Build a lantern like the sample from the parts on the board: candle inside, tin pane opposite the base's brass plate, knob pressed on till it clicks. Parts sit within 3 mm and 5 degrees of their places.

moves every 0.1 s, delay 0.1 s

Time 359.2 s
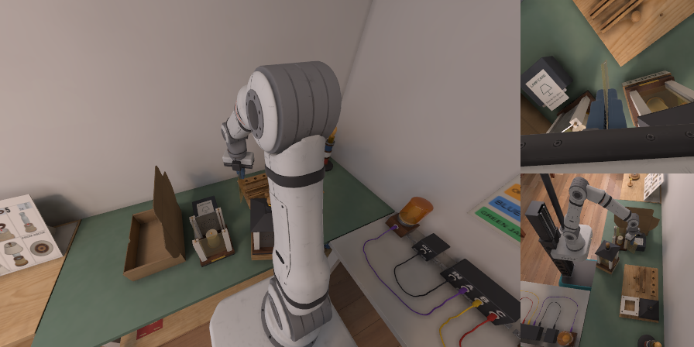C542 R478627383503599512599499488002e509522302

R474484460498481500500
R474486461499481500500
R474489461499481500500
R475492463498481500500
R479499469498484500500
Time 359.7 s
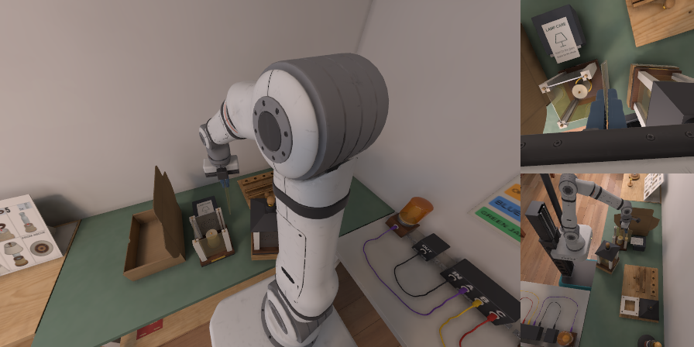C542 R465620363499599511598499522002e512518287

R484506477499488500500
R491513487499493500500
R496515495
R499512499
R500505500
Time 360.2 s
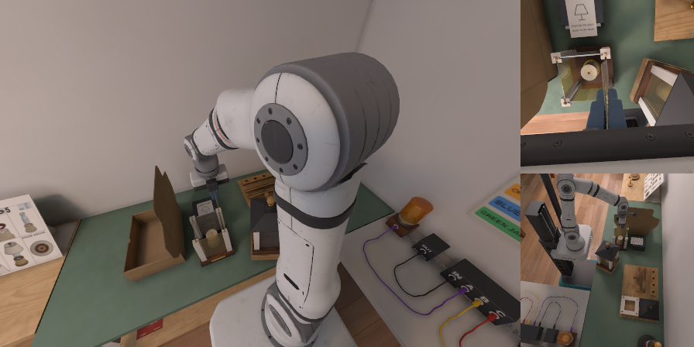C542 R458623352497600509592499540002e511518285

hold
hold
R500503501
R500507501500500501500
R500508501
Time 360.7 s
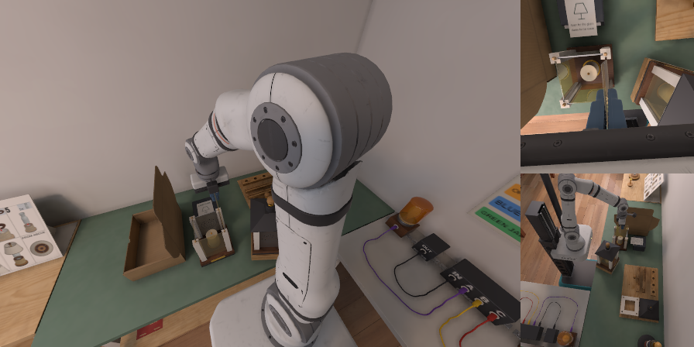C542 R458625352497600508592499539002e511518286

R500507500
R499506500
R499505500
R499503501501500500500
R500502501
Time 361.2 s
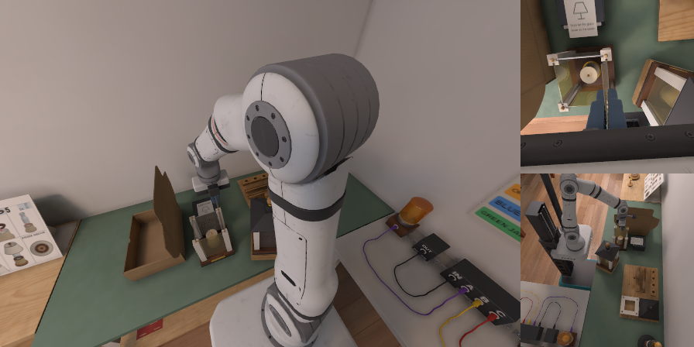C542 R458629353496600508592500539002e509519288

R500503500501500500500
R501506499502500501500
R501508497504500502500
R502509495505500502500
R502506495
